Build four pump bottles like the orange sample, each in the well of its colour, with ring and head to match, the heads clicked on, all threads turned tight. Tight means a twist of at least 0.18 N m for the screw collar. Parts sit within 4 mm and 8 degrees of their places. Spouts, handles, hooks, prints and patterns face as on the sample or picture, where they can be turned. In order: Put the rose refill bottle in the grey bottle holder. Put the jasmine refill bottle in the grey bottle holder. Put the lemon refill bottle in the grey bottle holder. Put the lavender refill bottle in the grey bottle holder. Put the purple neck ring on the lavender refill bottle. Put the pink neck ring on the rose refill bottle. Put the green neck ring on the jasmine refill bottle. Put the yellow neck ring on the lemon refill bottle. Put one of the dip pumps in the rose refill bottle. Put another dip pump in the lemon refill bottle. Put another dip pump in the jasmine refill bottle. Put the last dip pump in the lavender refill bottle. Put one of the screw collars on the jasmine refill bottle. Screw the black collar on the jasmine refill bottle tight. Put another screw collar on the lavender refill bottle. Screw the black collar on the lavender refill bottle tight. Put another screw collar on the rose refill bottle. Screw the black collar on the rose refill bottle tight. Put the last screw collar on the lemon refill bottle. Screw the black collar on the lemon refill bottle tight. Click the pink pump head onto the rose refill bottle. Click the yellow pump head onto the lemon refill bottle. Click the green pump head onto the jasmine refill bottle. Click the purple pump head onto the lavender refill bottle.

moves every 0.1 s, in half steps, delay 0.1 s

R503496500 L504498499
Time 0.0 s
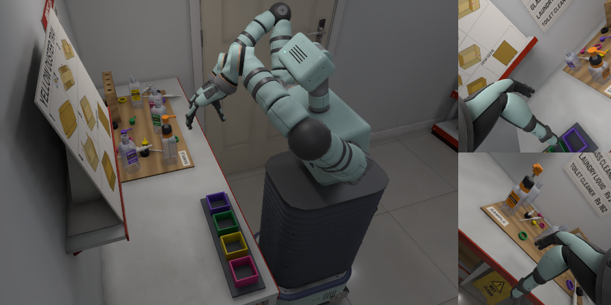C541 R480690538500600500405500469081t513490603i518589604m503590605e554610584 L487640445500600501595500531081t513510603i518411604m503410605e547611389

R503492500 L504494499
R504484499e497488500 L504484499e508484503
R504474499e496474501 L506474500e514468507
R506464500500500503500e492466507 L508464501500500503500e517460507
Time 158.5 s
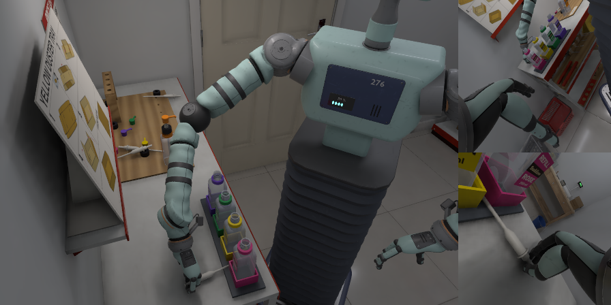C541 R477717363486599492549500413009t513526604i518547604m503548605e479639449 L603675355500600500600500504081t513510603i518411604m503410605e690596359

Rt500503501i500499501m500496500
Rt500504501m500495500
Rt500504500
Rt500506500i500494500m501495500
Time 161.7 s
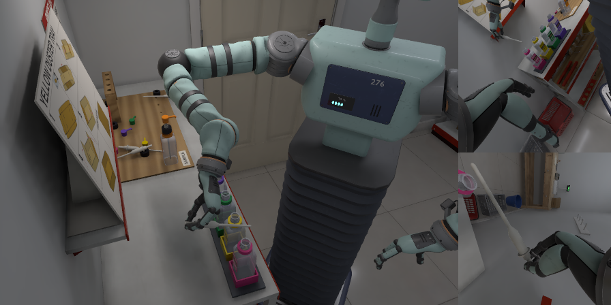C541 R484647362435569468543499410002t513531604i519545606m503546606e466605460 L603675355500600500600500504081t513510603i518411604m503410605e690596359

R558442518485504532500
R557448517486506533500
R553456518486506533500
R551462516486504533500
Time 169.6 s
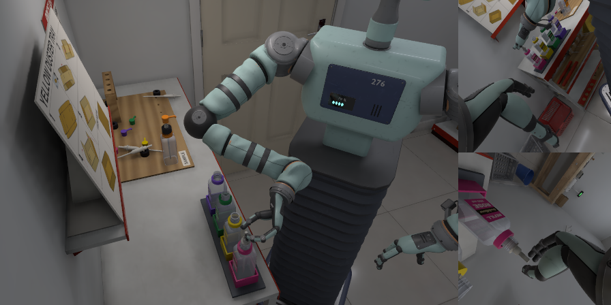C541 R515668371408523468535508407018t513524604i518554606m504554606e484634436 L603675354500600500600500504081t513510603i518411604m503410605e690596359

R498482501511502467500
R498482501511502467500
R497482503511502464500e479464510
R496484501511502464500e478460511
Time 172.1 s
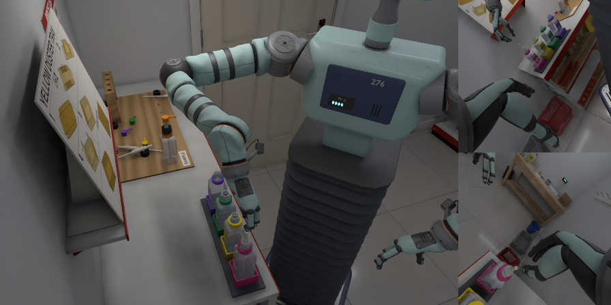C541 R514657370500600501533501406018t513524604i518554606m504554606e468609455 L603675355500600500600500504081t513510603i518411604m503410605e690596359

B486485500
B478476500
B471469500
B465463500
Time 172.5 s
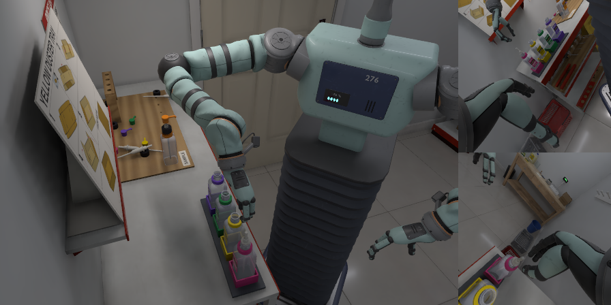C541 R511657380500600502533502406018t513524604i518554606m504554606e465609464 L600675364500600501600500504081t513510603i518411604m503410605e688596367

B461458500
B459455500
B457454500
B456454500
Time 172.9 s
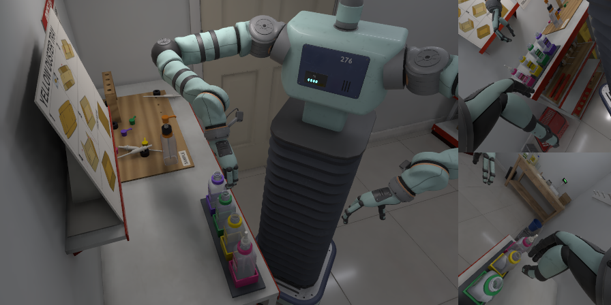C541 R502657406500600501533501406018t513524604i518554606m504554606e457609487 L591675390500600500600500503081t513510603i518411604m503410605e680596390

B457454500
B460457500
B464461500
B469467500
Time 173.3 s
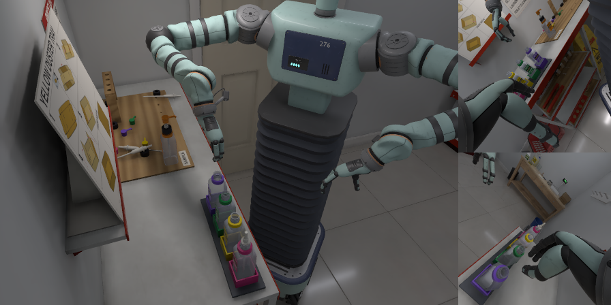C541 R493657432500600501533501406018t513524604i518554606m504554606e448609513 L582675416500600500600500504081t513510603i518411604m503410605e671596417

R503500495 B475473500
B482480500
B490489500
hold
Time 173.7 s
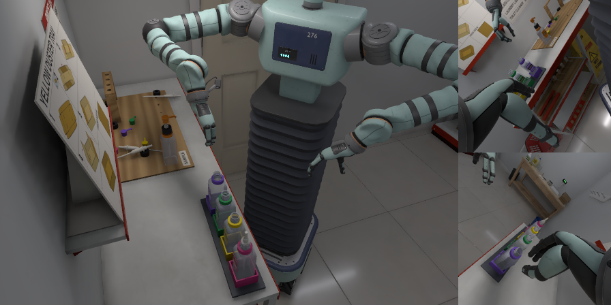C541 R488657446500600500533500406018t513524604i518554606m504554606e443609528 L577675430500600499600500504081t513510603i518411604m503410605e665597433

hold
hold
hold
hold
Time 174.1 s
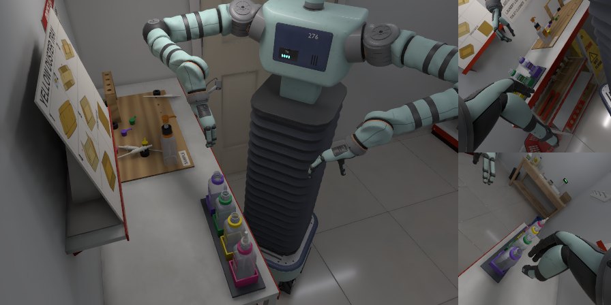C541 R489657444500600501533501406018t513524604i518554606m504554606e442609530 L578675429500600500600500504081t513510603i518411604m503410605e665597434

hold
hold
hold
hold
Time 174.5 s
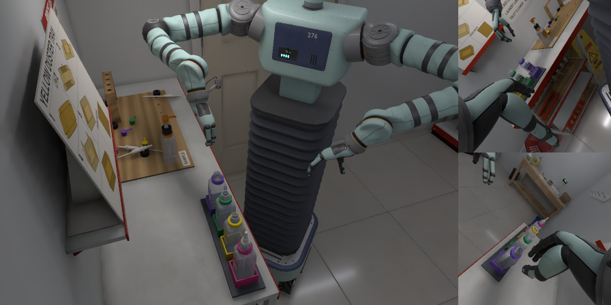C541 R488657446500600501533501406018t513524604i518554606m504554606e442609530 L577675430500600500600500503081t513510603i518411604m503410605e665596434

hold
Re501518502
Re504542505
Re508556503
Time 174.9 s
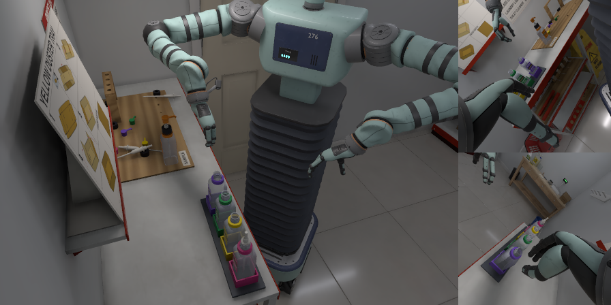C541 R488657445500600501533501406018t513524604i518554606m504554606e442611530 L577675429500600500600500504081t513510603i518411604m503410605e665597434

Re511560504
Re513550499
hold
hold
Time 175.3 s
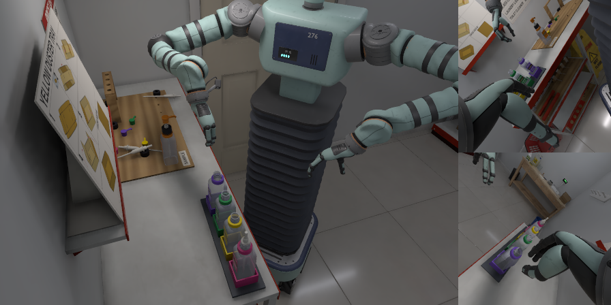C541 R488657446500600501533501406018t513524604i518554606m504554606e445622530 L577675430500600500600500504081t513510603i518411604m503410605e665596434

hold
hold
hold
R500482503t500495500i500505499m499506499
R495470504t500489500i500511499m499511499
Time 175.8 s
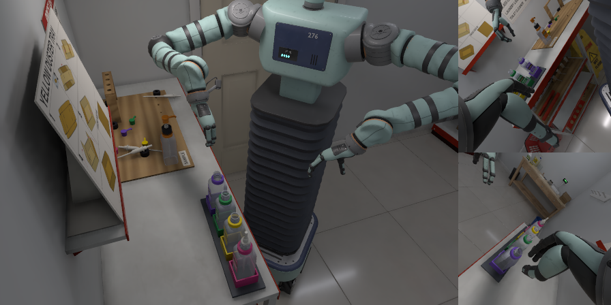C541 R488657445500600501533501406018t513524604i518554606m504554606e445623530 L577675429500600500600500504081t513510603i518411604m503410605e665596434

R484472506t500484500i500516500m500516500
R468482509
R444498517
R423512525m500503500
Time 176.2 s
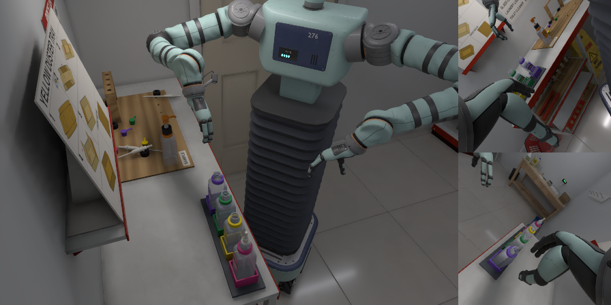C541 R484652446500600501533501406045t513511604i518568605m504568605e443619532 L577675429500600500600500504081t513510603i518411604m503410605e665596434

R414520533
R414528538
R416534544e498512558
R422538547
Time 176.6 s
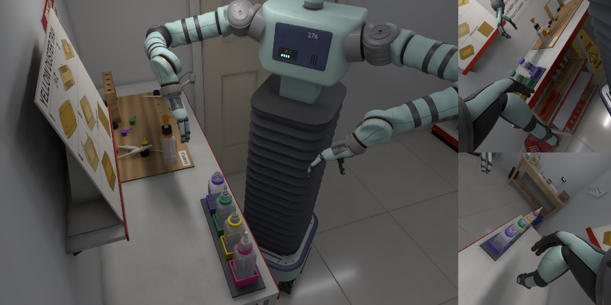C541 R466657453500600501533501406051t513508604i518571605m504571605e441619545 L577675430500600500600500504081t513510603i518411604m503410605e665596434

R427540553498500501500
R431540558
R436542561
R442544564
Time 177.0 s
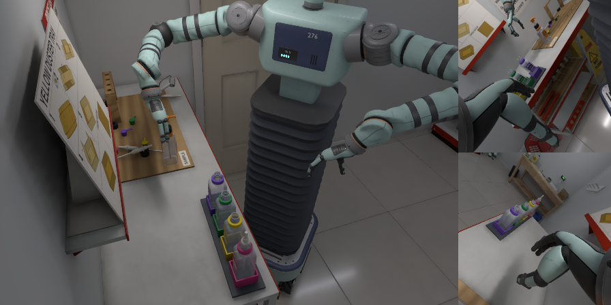C541 R449666464500600500533500406051t513508604i518571605m504571605e442621558 L577675430500600500600500504081t513510603i518411604m503410605e665596434

R446544569
R451546572
R457548575
R461548577
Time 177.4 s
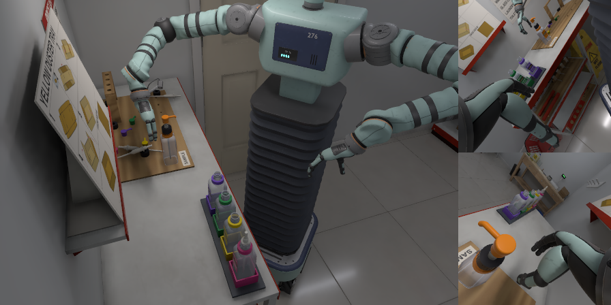C541 R437677479500600500533500406051t513508604i518571605m504571605e444621570 L577675430500600500600500504081t513510603i518411604m503410605e665597434

R468548576
R474548573
R482542555
R491532535
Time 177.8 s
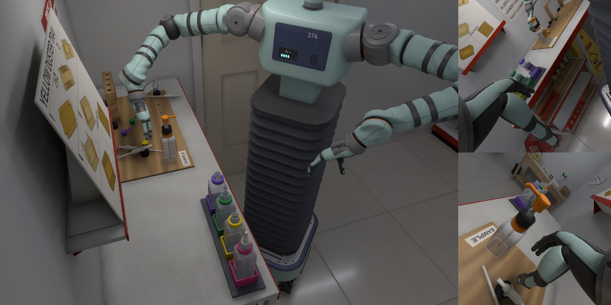C541 R429688496500600500533500406051t513508604i518571605m504571605e447623580 L577675430500600500600500504081t513510603i518411604m503410605e665597434

R496516517
R500502506
hold
hold
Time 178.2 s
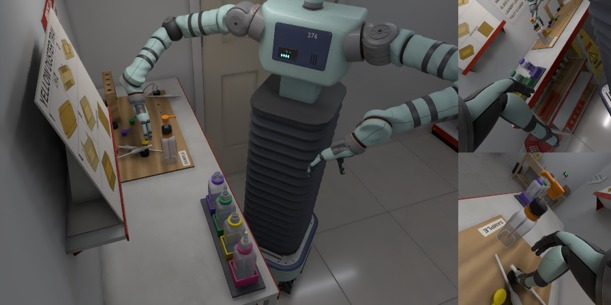C541 R427693501500600500533500406051t513508604i518571605m504571605e449625582 L577675430500600500600500504081t513510603i518411604m503410605e664597434

hold
hold
R503496500
R504494499
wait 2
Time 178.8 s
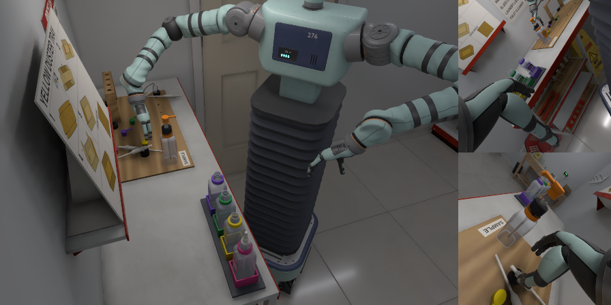C541 R428693500500600500533500406051t513508604i518571605m504571605e449625582 L577675430500600500600500504081t513510603i518411604m503410605e664597434

hold
R503516503t500506500i500495500m500495500
R503536503
R503546503m500495500
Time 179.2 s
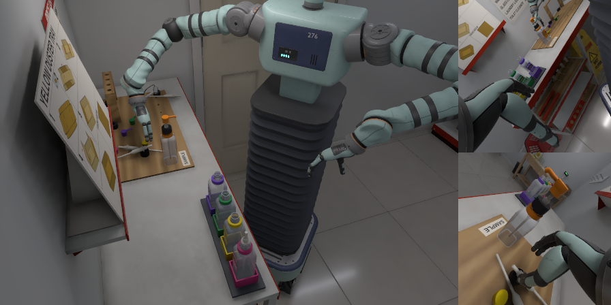C541 R428696501500600500533500406047t513510604i518569605m504569606e449626582 L577675430500600500600500504081t513510603i518411604m503410605e664597434

R501550504498500501500t500505500i500495500m500495500
R501542502i500495500m500495500
R501528502t500504500i500495500m500495500
R501514502t499504500i500494500m500495500
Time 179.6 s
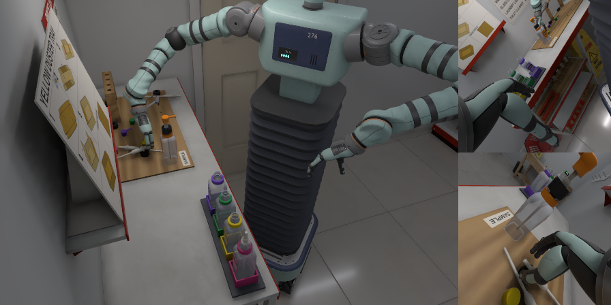C541 R428706501500600499533500406035t513515604i518563606m504563605e451634580 L577675430500600500600500504081t513510603i518411604m503410605e664597434

Ri500494500m500495500
Rt500504500i500494500m500495500
Rt500504500i500494500m500494500
Rt500504500i500494500m500494500
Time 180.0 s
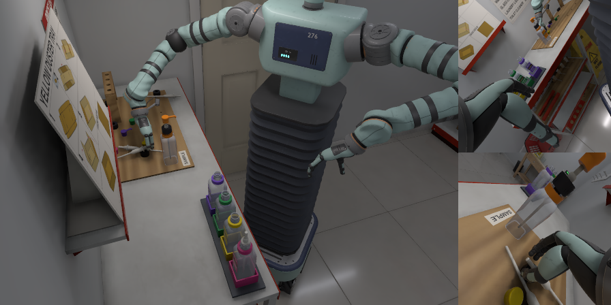C541 R428708501500600500533500406025t513519604i518556606m504557606e452635579 L577675430500600500600500504081t513510603i518411604m503410605e664597434

Rt500504500i500494500m500494500
Rt500504500i500494500m500494500
Rt500504500i500494500m500494500
Rt500504500i500494500m500494500
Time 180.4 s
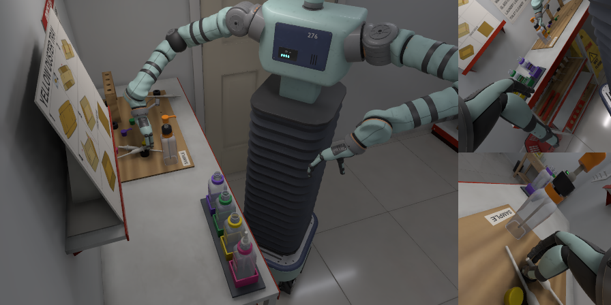C541 R428708501500600500533500406014t513523604i518549606m504550606e452635579 L577675430500600500600500504081t513510603i518411604m503410605e664597434

Rt500505500i500493500m500494500
Rt500505500m500494499
Rt500503500
Rt500505498i500496498m500499498
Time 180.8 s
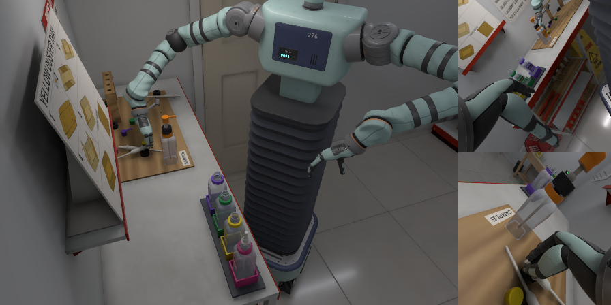C541 R428708501500600500533500406005t513526605i518544606m504544606e452635579 L577675430500600500600500504081t513510603i518411604m503410605e664597434

Rt501510496i499494497m500498498
Rt501514495i499492496m500497498
Rt501513496
hold
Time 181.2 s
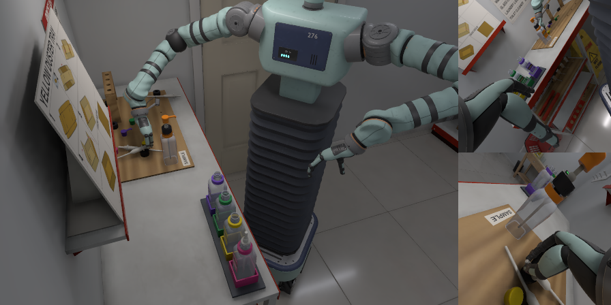C541 R428708501500600500533500406003t513528604i518543605m504544605e452635579 L577675430500600500600500504081t513510603i518411604m503410605e664597434

hold
R501478502
R503456500500502497500
R505432496502506490500
R506412492505510485500
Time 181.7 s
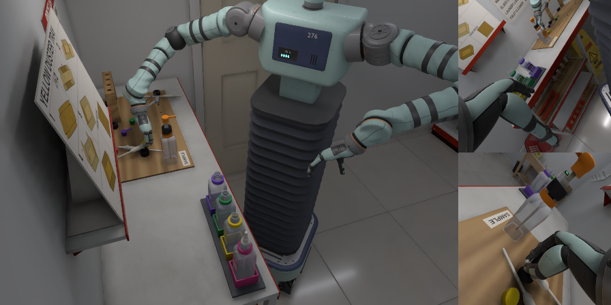C541 R428704501501600500532499405003t513528604i518543605m503544605e451632580 L577675430500600500600500504081t513510603i518411604m503410605e664597434

R514404480506512479500
R522404467506514476500
R530408458506514476500
R536416450506514476500
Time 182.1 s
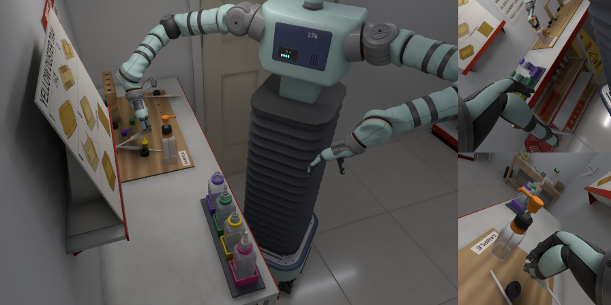C541 R431684496515599503523499403003t513528604i518543605m503544605e447621580 L577675430500600500600500504081t513510603i518411604m503410605e664597434

R541422443503514476500
R547428438503512476500
R548432434503512479500
R549438431501512480500
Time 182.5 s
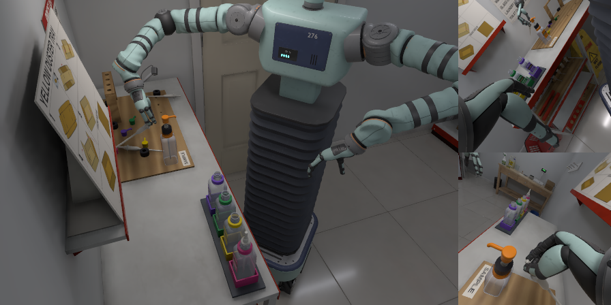C541 R440666483533594504513500401003t513528604i518543605m503544605e443615572 L577675430500600500600500504081t513510603i518411604m503410605e665597434

R551444431500512479500
R554448429500512479500
R555450426499512480500
R555454426500512482500
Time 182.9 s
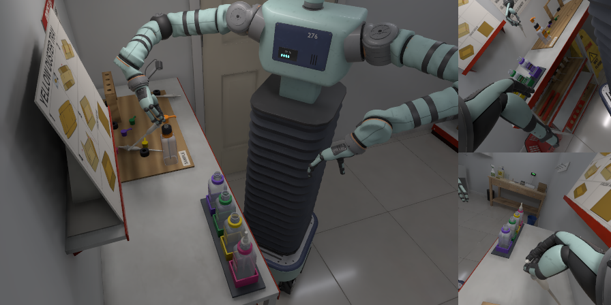C541 R452654467548588502504500400003t513528604i518543605m503544605e441615561 L577675430500600500600500504081t513510603i518411604m503410605e665597434

R556456424500512482500
R556458424499512480500
R556462424497512481500
R558464423497512481500
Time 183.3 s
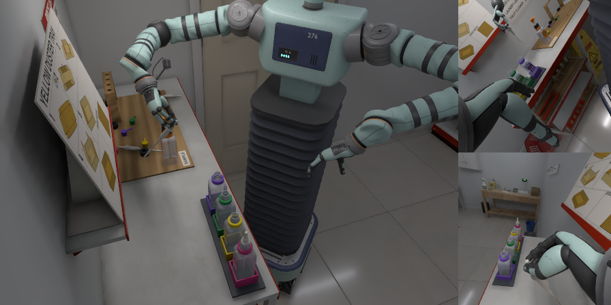C541 R464644449560580497495501400003t513528604i518543605m503544605e441617547 L577675430500600500600500504081t513510603i518411604m503410605e665597434

R559466422497512481500
R558470423496514480500
R558472423496514480500
R559474422496514480500e523502432
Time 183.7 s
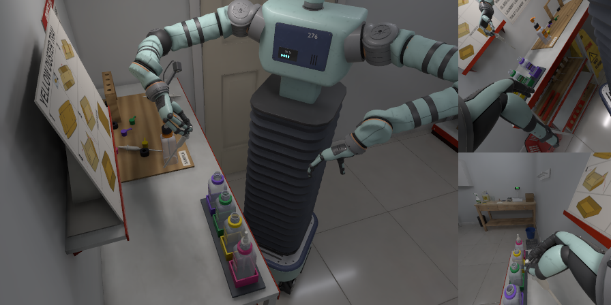C541 R477637431571570490486500401003t513528604i518543605m503544605e443619531 L577675429500600500600500504081t513510603i518411604m503410605e665596434

R561476420494514478500
R559478422493516477500
R558480420492518475500
R558486423490518474500
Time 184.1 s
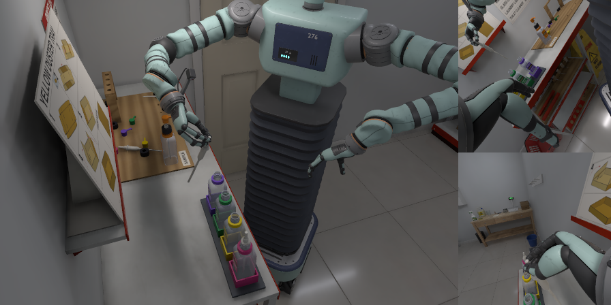C541 R491632412580557481476501403003t513528604i518543605m503544605e449620516 L577675429500600500600500504081t513510603i518411604m503410605e665597434

R553492430489518472500
R547496438489520472500
R534502454488520474500
R523506472489518475500
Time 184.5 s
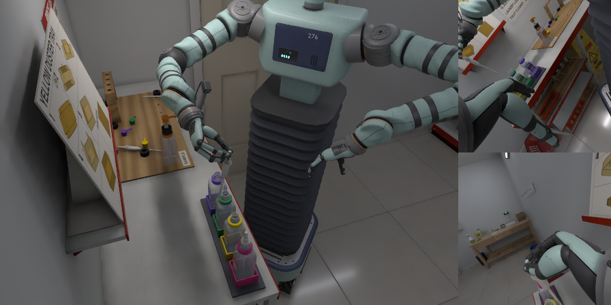C541 R503629395587537467464501407003t513528604i518543605m503544605e459624504 L577675429500600500600500504081t513510603i518411604m503410605e665597434

R509508486491514481500
R503506497492510488500
R500502503496506493500
hold
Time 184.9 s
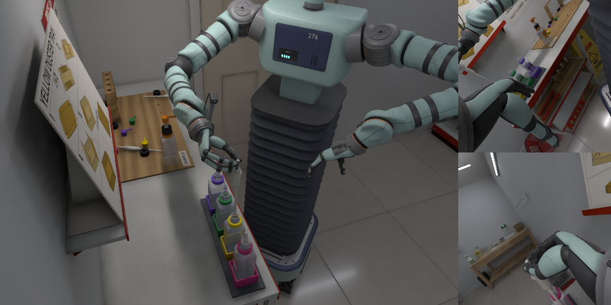C541 R506630390587522456455500411003t513528604i518543605m503544605e463629502 L578675429500600500600500504081t513510603i518411604m503410605e665597434

hold
hold
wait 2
R498498507
hold
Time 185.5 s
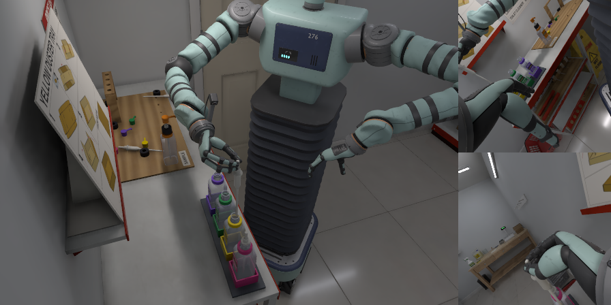C541 R506631390587521455454501411003t513528604i518543605m503544605e463629502 L577675429500600500600500504081t513510603i518411604m503410605e665597434

R498496504
hold
hold
R501504504504500502500
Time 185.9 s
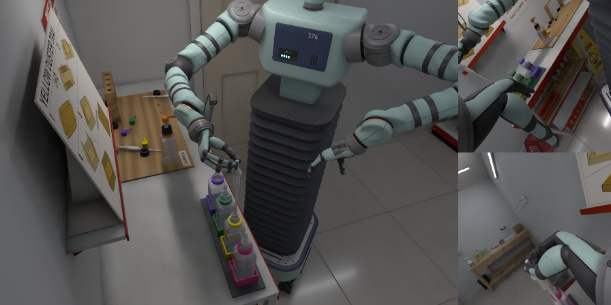C541 R506631390587521455454501411003t513528604i518543605m503544605e462630503 L577675429500600500600500504081t513510603i518411604m503410605e665597434

R500514506508500503500
R500522506505500503500
R500532506
R501550504
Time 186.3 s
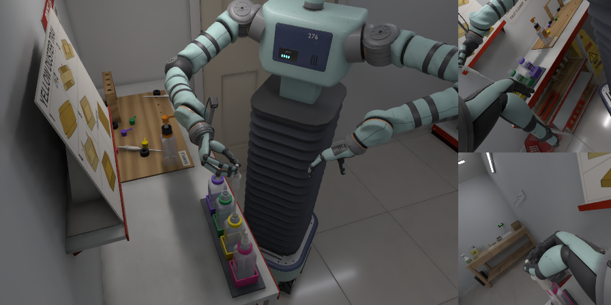C541 R506635391586524456454503411003t513528604i518543605m503544605e462630503 L577675429500600500600500504081t513510603i518411604m503410605e665597434

R500564503
R500568503
R500568503
R500570503
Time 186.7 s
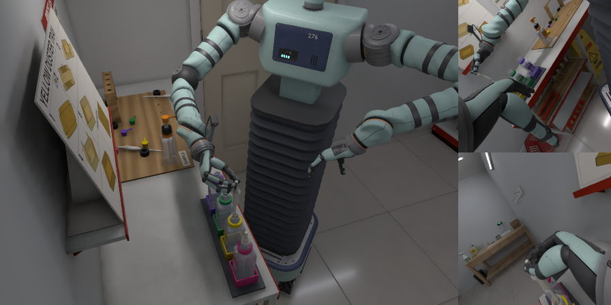C541 R506650391586524456454503411003t513528604i518543605m503544605e467638504 L577675429500600500600500504081t513510603i518411604m503410605e665597434

R501570504
R501564504
R500558503
R500544503
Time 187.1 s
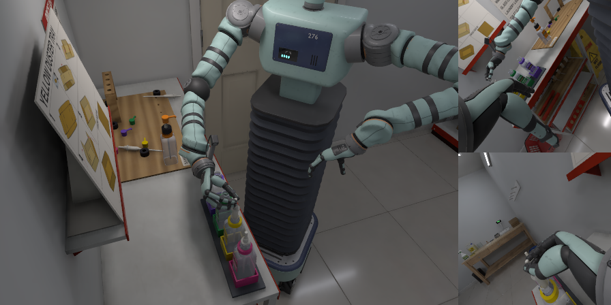C541 R506665391586524456454503411003t513528604i518543605m503544605e476649504 L577675429500600500600500504081t513510603i518411604m503410605e665597434

R500526503
R500510503
hold
hold
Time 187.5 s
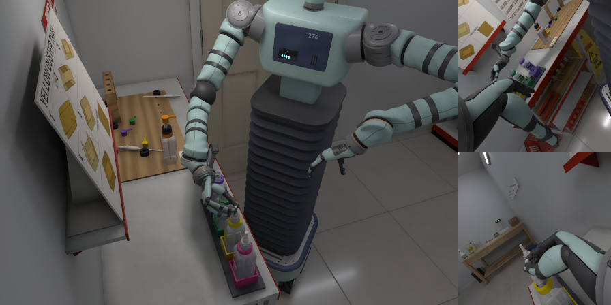C541 R506671391586524456454503411003t513528604i518543605m503544605e481652504 L578675429500600500600500504081t513510603i518411604m503410605e665597434

Rt501509497i499494498m500497499
Rt500503499i500498499m500499499
Rt500499500i500501500m500501500
R498496504t500499500i500501500
Rt500498500i500502500m500502500
